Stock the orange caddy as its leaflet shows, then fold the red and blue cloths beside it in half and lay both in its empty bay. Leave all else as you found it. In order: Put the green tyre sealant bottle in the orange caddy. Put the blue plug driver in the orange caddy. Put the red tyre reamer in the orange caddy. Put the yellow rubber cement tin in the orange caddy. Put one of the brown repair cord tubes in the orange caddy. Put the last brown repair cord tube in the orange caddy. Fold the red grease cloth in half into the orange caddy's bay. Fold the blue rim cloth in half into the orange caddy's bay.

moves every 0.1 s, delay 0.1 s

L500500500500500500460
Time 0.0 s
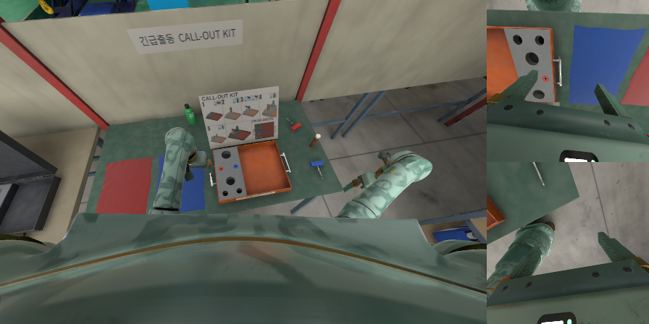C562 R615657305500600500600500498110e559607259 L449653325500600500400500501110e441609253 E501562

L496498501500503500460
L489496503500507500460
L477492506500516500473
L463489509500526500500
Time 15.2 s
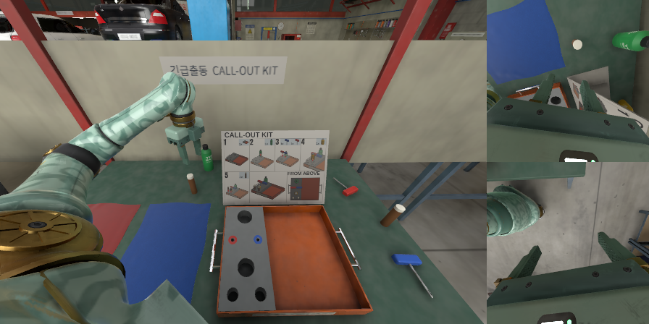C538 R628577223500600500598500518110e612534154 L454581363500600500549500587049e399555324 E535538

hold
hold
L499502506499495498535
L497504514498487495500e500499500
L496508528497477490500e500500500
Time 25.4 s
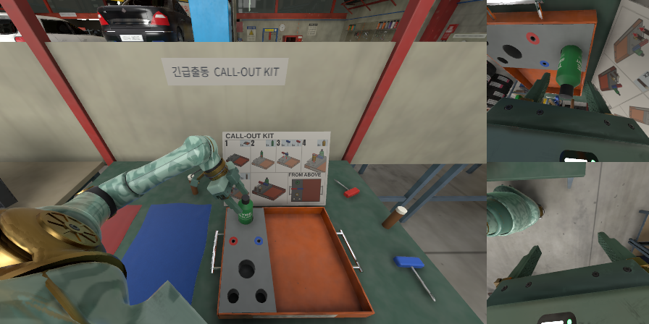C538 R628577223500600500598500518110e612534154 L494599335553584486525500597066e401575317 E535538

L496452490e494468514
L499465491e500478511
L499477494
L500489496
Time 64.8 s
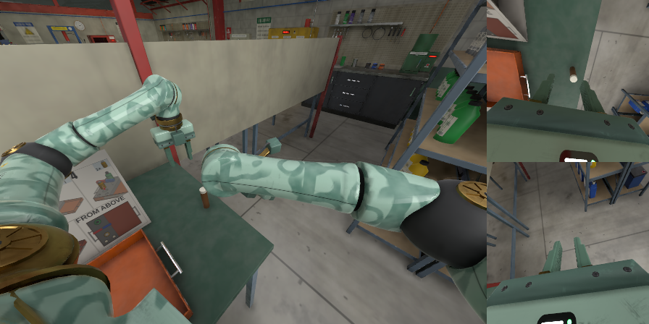C538 R528580331559567545561500420024e558537271 L456582365500600500582500557050e399549326 E536538

hold
hold
hold
hold
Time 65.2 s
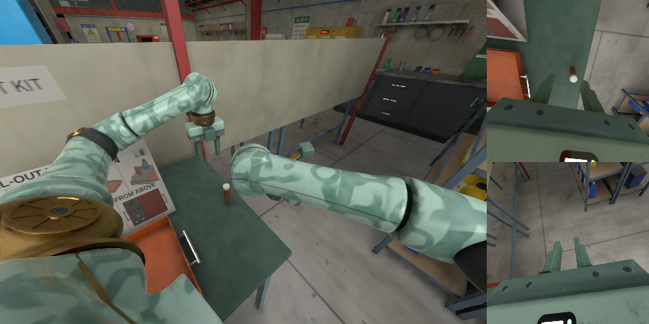C538 R536580329562567540554500416024e561537266 L467582367500600500586500550050e407549333 E540538

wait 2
R506499493499499501526 L492496499500495500510
R514498486498497503500e523489493 L481491498500488500500
R526497474497495505500e542483484 L465483497500477500500
R536496463495493507500e557488474 L452477496500468500500
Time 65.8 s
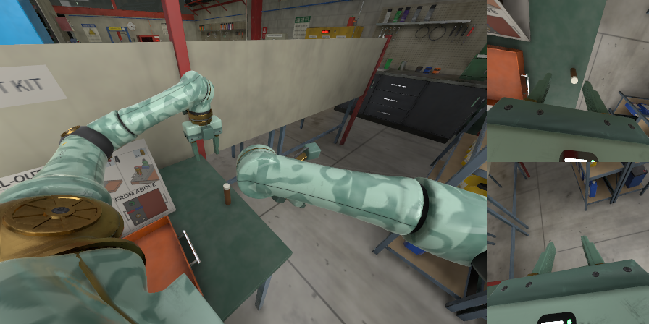C538 R540579325559569541557500418050e570533263 L462579367500600500580500560060e401544329 E540538

R543495456493492508500e564496465 L444473496500462500500
R545495454492491508500e564504457 L441472496500460500500
R546496454492491509500e561508449 L439471496500459500500
R547495453491492508500e555511443 L439472496500460501500e478466461
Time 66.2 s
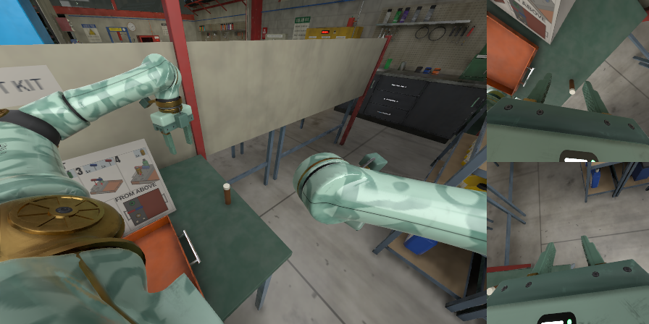C538 R557577307546579542567501426050e597534245 L439569366501600500537500593060e387528314 E540538

R547495452491492507500e548513439 L438475497500462501500e483472464
R547496452491492507500e541514435 L437480498500465500500e488477468
R546496453491491507500e533513432 L436488501500471500500e491484473
R547497453490491507500e525513430 L434495503500477501500e493492481
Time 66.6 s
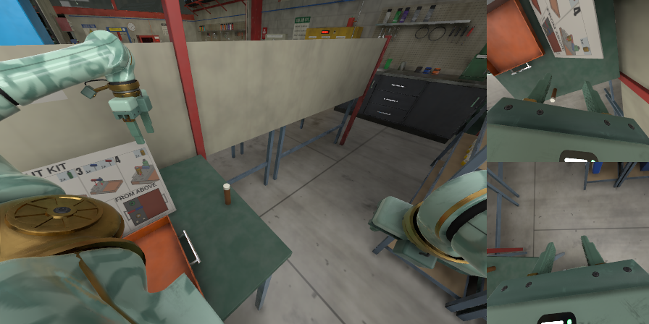C538 R576575288531587537576501434050e615540219 L413559365501600500484500599060e381518300 E540538

R547500452490491506500e518512430 L433499505499480501500e495498488
R547504452490492506500e510511432 L433501505499481501500
R547507452489491506500 L433503506500482501500
R547508452489491506500 L435504506500483501500
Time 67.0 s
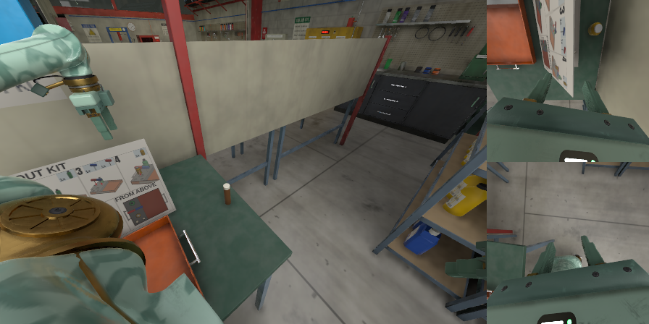C538 R595575268518594529583501445050e620545190 L385559367501600500456501590060e379518296 E540538

R547509451489491505500 L442511506500485501500
R547508451489491505500 L452519506500489502500
R548508451489491505500 L465530507500494502500
R548508451489491504500 L476538507
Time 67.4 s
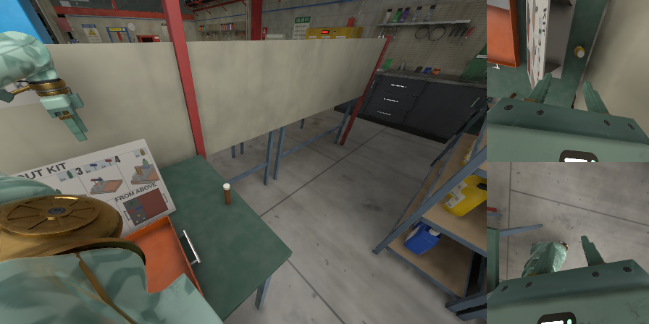C538 R614579248507598517590501457050e617544169 L363564370501600500439501579060e380522301 E540538

R546508452489492503500 L486542506
R542507456490492503500 L491541504
R533505466492494503500 L496539503
R522503478494496501500 L499535501
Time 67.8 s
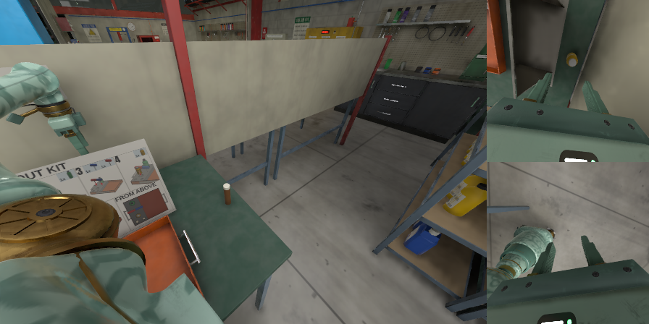C538 R632582230501600504595501468050e614543160 L357581371500600500438500579060e380528303 E540538

R510502489 L500526501
L500517501
L500508500
hold
